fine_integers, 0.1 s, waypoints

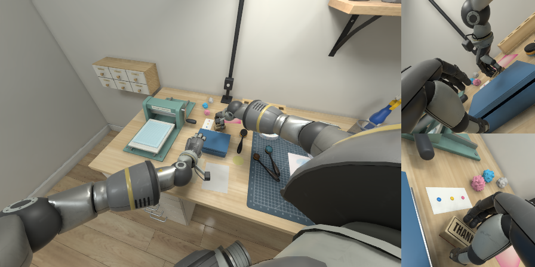R 670 -401 768, 0 0 -100, 99 -13 0, 41, tips 13 12 105, 18 65 105, 4 65 105, -10 66 102, -23 67 92. L 537 -218 835, 41 -40 -82, -58 58 -57, 56, tips 13 -5 105, 17 -74 105, 4 -73 105, -10 -74 102, -23 -76 91. Camera 202 -37 1323, 61 -32 -73, -47 -88 0
67012,-40051,76802,-23571,-20748,9,4131,1275,1150,10464,1760,6549,10540,353,6532,10539,-1029,6594,10218,-2350,6717,9212,53653,-21757,83514,-10750,25783,-8115,5630,1256,-463,10482,1746,-7357,10513,352,-7349,10518,-1032,-7433,10210,-2294,-7565,9150

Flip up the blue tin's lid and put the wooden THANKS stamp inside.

67021,-40026,75978,-23550,-20763,28,3101,1277,1653,10464,1759,5917,10541,354,5889,10537,-1029,5955,10219,-2345,6404,9210,53665,-21746,83570,-10743,25786,-8075,5682,1269,-441,10481,1725,-7416,10577,349,-7367,10520,-1040,-7448,10213,-2302,-7615,9162
